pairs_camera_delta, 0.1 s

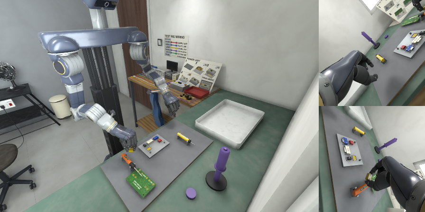R -137 208 700, 17 95 27, 98 -14 -13, 10, tips 15 27 125, 16 60 126, 7 44 69, -10 41 61, -22 40 55. L 85 52 905, 28 93 23, -33 -13 93, 15, tips 15 -26 124, 15 -68 126, 6 -44 74, -10 -40 66, -21 -39 59. Base. Camera 631, -2 -86 -52

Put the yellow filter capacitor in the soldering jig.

R: position x=+22 y=-11 z=+14 rotation rx=-2.2 ry=-11.0 rz=-5.9 grip=-10 thumb thumb_x=+1 thumb_y=+6 thumb_z=-2 index index_x=+1 index_y=-5 index_z=-1 middle middle_x=+0 middle_y=+0 middle_z=+0 ring ring_x=+0 ring_y=+0 ring_z=+0 little little_x=+0 little_y=+0 little_z=+0 | L: position x=+0 y=+0 z=+0 grip=-1 thumb thumb_x=+0 thumb_y=+0 thumb_z=+0 index index_x=+0 index_y=+1 index_z=+0 middle middle_x=+0 middle_y=+0 middle_z=-1 ring ring_x=+0 ring_y=+0 ring_z=+0 little little_x=+0 little_y=+0 little_z=+0
